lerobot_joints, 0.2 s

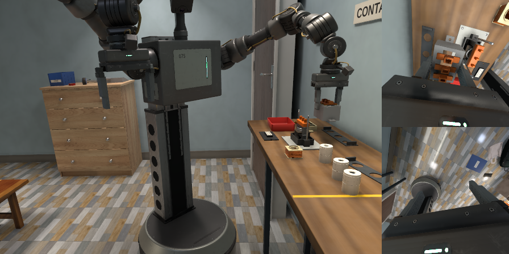R joints -23 136 20 106 -66 37 131, 448 -472 1064, 0 0 -100, 0 -100 0, 110. L joints 116 15 -128 74 -67 33 -77, 626 222 958, 0 0 -100, -69 -73 0, 57. Torso joints 660. Base. Camera 1037 -747 1160, -76 60 -27, 63 78 -5
{"right_j1.pos": -22.6, "right_j2.pos": 135.8, "right_j3.pos": 19.5, "right_j4.pos": 105.9, "right_j5.pos": -66.3, "right_j6.pos": 36.7, "right_j7.pos": 131.1, "right_grip.pos": 100, "left_j1.pos": 116.2, "left_j2.pos": 15.3, "left_j3.pos": -128.4, "left_j4.pos": 74.0, "left_j5.pos": -67.0, "left_j6.pos": 32.7, "left_j7.pos": -76.6, "left_grip.pos": 52, "t1.pos": 659.8, "forward.pos": 0.0, "left.pos": 0.0, "turn_left.pos": 0.0}

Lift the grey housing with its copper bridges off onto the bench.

{"right_j1.pos": -22.5, "right_j2.pos": 135.8, "right_j3.pos": 19.5, "right_j4.pos": 105.9, "right_j5.pos": -66.3, "right_j6.pos": 36.7, "right_j7.pos": 131.1, "right_grip.pos": 100, "left_j1.pos": 114.2, "left_j2.pos": 15.8, "left_j3.pos": -128.5, "left_j4.pos": 74.1, "left_j5.pos": -65.7, "left_j6.pos": 30.8, "left_j7.pos": -76.3, "left_grip.pos": 43, "t1.pos": 659.9, "forward.pos": 0.0, "left.pos": 0.0, "turn_left.pos": 0.0}
